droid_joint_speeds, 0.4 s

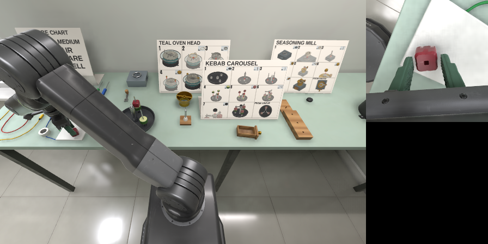R joints -66 53 65 0 62 -57, 363 535 906, 0 0 -100, 84 55 0, 41. Torso joints 469. Base. Head 0 50. Camera -92 3 1506, 64 0 -77, 0 -100 0

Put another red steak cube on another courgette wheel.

[0.00, 0.04, 0.01, 0.00, -0.06, 0.00, 0.63, 0.000, 0.000, 0.000, 0.000, 0.00, 0.00]
